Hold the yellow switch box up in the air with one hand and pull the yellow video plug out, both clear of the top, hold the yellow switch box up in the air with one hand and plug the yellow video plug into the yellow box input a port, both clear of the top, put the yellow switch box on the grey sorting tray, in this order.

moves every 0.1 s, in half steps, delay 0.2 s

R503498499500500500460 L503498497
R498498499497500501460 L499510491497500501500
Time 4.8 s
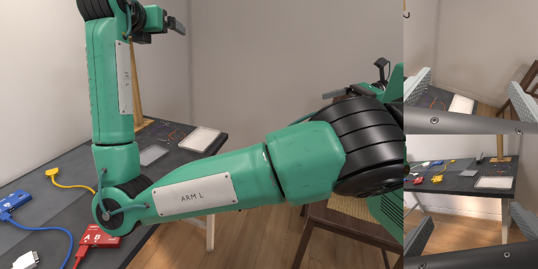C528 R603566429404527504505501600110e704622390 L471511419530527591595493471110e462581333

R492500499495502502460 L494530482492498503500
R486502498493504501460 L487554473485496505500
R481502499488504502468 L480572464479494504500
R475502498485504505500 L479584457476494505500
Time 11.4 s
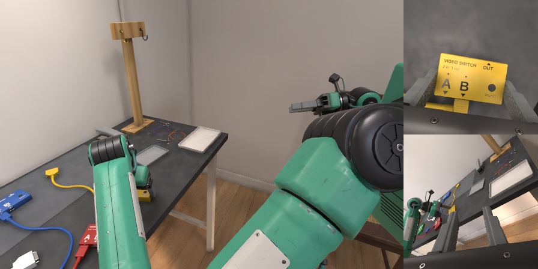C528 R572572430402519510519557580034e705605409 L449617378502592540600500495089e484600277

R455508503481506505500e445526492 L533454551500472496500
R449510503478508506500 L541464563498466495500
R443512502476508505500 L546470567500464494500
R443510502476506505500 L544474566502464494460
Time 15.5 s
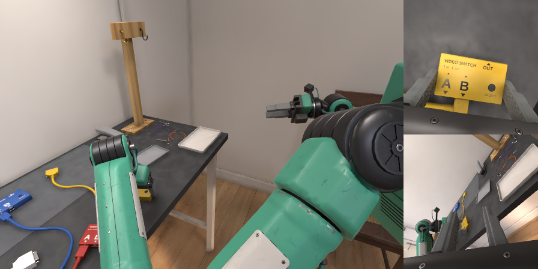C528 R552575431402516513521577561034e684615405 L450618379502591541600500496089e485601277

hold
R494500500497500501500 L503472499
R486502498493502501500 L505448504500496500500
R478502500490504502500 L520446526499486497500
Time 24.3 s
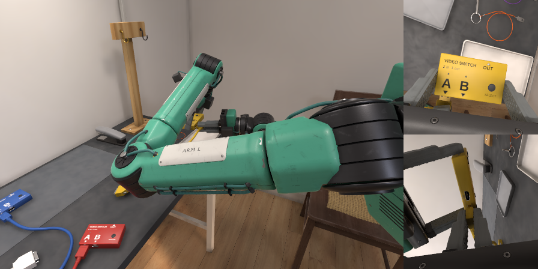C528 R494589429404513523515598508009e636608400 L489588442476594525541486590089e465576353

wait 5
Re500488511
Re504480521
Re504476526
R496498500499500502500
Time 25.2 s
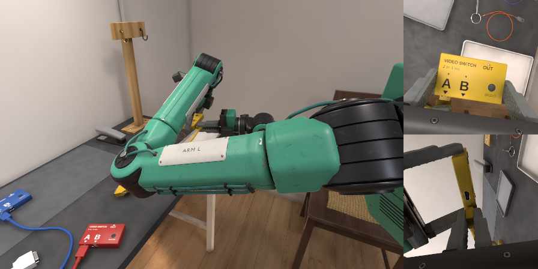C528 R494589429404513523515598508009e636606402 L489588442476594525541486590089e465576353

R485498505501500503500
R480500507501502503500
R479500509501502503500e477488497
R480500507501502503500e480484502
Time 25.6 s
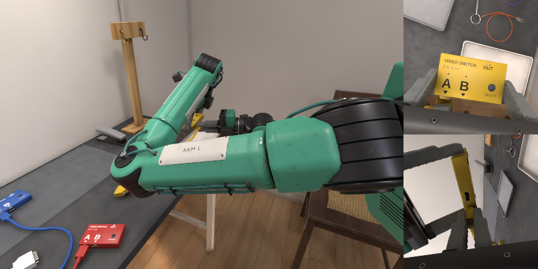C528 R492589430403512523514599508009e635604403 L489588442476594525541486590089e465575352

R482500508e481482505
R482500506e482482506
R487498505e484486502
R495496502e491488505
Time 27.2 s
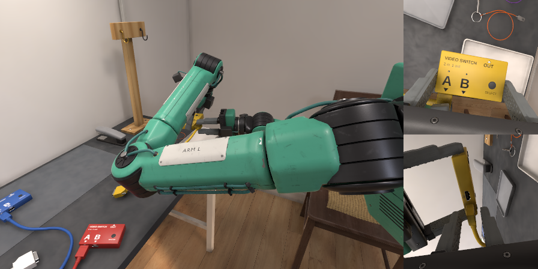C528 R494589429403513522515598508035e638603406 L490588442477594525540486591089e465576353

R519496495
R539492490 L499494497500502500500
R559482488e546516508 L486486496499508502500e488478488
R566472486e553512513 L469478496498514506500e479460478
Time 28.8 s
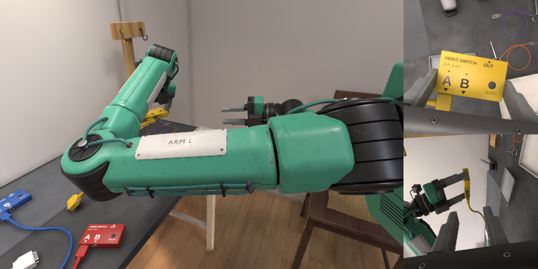C528 R515577426403513522515598508035e654605411 L454587433472592526569500573089e455558329

L497558475500480500500
L499538482500486500500
L500518489
hold
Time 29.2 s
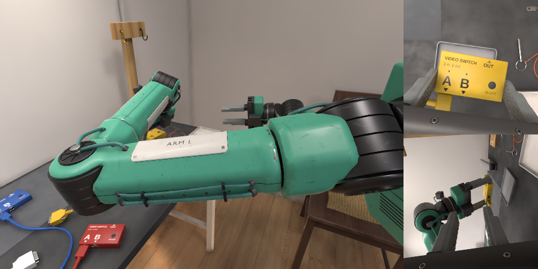C528 R515577426403513522515598508035e654605411 L453600428469592522557499582089e454558324

hold
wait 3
L504494500
hold
L503496499
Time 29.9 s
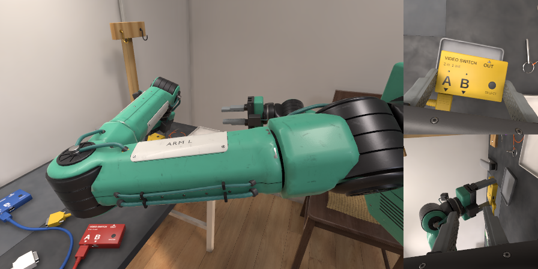C528 R515577426403513522515598508035e654605411 L453602428469592522556500583089e454558324

hold
hold
L493510501499498502500
L482526506
L475540507500498500500
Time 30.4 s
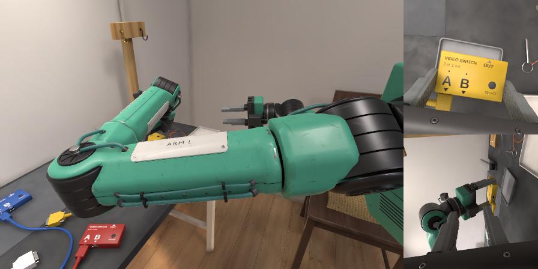C528 R515577426403513522515598508035e654605411 L453602428468592522556500583089e455559325

L473546508
L484540506
L498530506
L500516504
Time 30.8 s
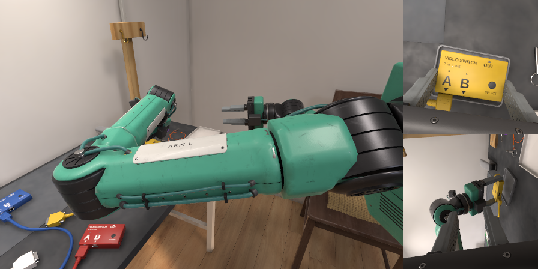C528 R515577426403513522515598508035e654605411 L447613430468593521555500584089e455562326

L498508504
L500504500
L501504498
hold
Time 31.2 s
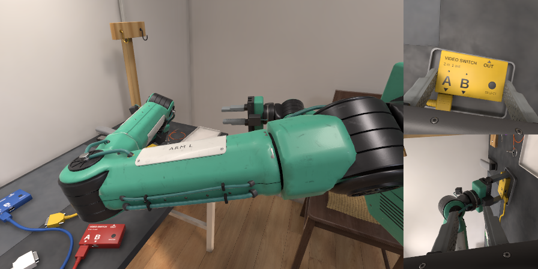C528 R515577426403513522515598508035e654605411 L447616431468592521555500584089e456564327

L502504496498500499510
L502504496498500499506
L503500499
L503498499
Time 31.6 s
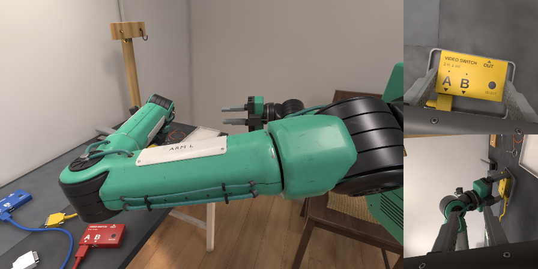C528 R515577426403513522515598508035e654605411 L447617431468592521555500584096e456564327

R503496499
hold
hold
hold
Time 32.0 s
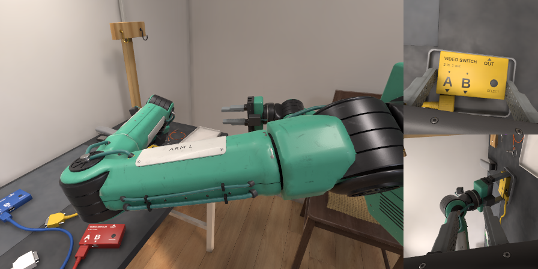C528 R515576426403513522515598508035e654605411 L447617431468592521555500584095e456564327

L503494499500492500500
L504488500500486500500
L504476502500488500500
L503462499499492502500
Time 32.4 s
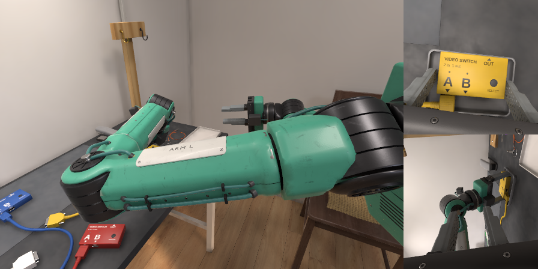C528 R515576427403513522515598508035e654605411 L447615431467593519549500587095e456565328

L509440495
L516422492500498500500
L520418489
L520426489
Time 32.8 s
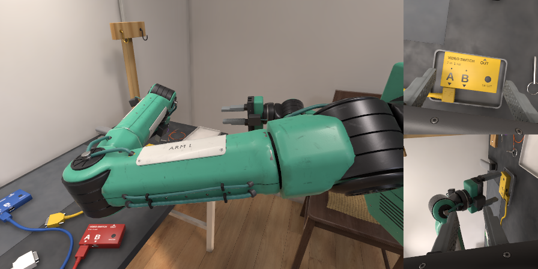C528 R515576427403513522515598508035e654605411 L449604431466592518547500588095e456562329

L517446490
L513468495
L506484496
hold
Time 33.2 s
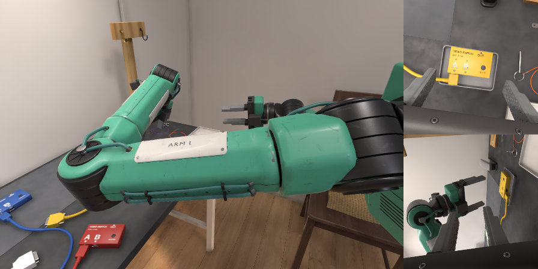C528 R515576427403513522515598508035e654605411 L452592429466592517546500589095e455560329

hold
hold
hold
L503496499
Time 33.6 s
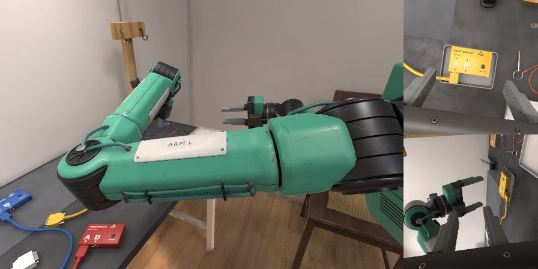C528 R515576427403513522515598508035e654605411 L452592429466593517546500589095e455560329

hold
hold
hold
hold
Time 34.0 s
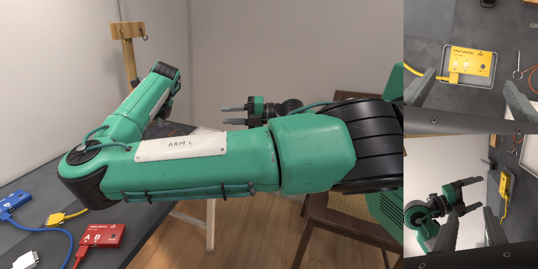C528 R515576427403513522515598508035e654605411 L452592429466593517546500589095e455560329

done
